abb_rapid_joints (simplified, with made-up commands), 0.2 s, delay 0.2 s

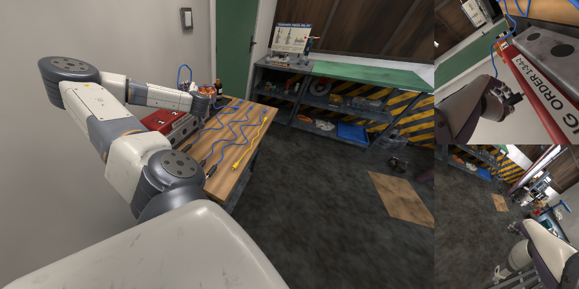R joints 77 35 -62 109 51 -98 61, 574 -117 138, 0 0 -100, 100 0 0, 96, tips 15 -12 123, 21 106 124, 4 106 125, -13 107 122, -28 104 102. L joints 59 121 -79 124 12 -86 27, 219 743 183, -53 83 -16, -84 -54 2, 14, tips 16 -33 125, 28 -62 127, 4 -62 126, -12 -56 122, -28 -56 109. Torso joints 566. Base. Head 64 43. Camera 86 73 483, 32 65 -69, 90 -44 0
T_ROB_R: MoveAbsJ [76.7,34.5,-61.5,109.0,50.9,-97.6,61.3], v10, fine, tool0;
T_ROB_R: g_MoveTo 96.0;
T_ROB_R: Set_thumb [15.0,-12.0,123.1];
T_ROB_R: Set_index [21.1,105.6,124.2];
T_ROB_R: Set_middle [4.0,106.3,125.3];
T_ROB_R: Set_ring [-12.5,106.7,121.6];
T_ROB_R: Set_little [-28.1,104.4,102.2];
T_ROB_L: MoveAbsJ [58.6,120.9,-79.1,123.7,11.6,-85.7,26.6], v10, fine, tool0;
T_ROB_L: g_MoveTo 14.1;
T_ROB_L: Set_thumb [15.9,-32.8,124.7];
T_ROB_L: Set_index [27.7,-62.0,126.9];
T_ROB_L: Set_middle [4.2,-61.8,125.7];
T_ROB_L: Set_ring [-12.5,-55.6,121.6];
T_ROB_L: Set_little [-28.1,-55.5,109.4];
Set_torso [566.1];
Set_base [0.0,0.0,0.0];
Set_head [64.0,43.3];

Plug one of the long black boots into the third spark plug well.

T_ROB_R: MoveAbsJ [76.9,34.1,-61.7,108.7,50.8,-97.9,61.4], v10, fine, tool0;
T_ROB_L: MoveAbsJ [58.0,119.6,-82.3,122.6,11.0,-84.8,29.7], v80, fine, tool0;
T_ROB_L: g_MoveTo 0.1;
T_ROB_L: Set_thumb [22.3,-82.9,93.7];
T_ROB_L: Set_index [19.5,-30.4,111.3];
T_ROB_L: Set_middle [5.0,-46.4,119.2];
T_ROB_L: Set_ring [-11.5,-49.2,119.1];
T_ROB_L: Set_little [-27.5,-55.0,109.4];
Set_base [0.0,0.1,0.0];
